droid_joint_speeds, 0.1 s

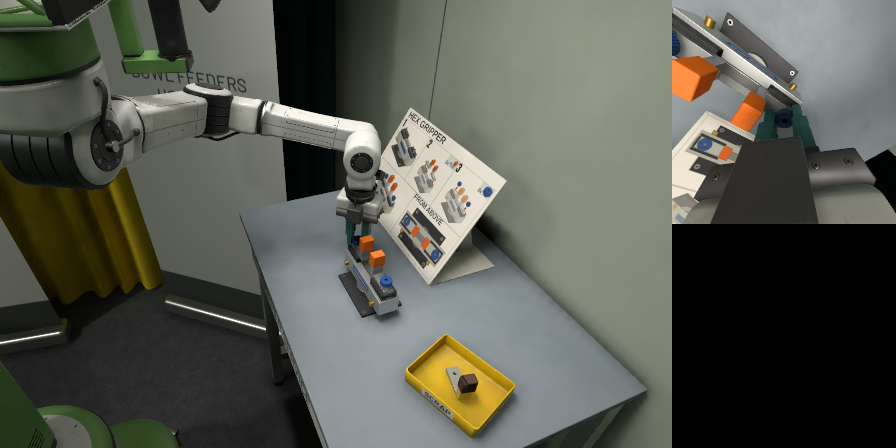R joints -76 75 100 85 -76 -80 105, 760 244 104, 0 0 -100, -90 45 0, 25. Torso joints 558. Base. Camera 613 -541 760, 9 79 -61, 99 -11 1

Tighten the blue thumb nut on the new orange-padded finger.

[-0.01, -0.04, -0.03, -0.01, 0.04, -0.03, -0.23, 1.00, 0.000, 0.000, 0.000, 0.00]
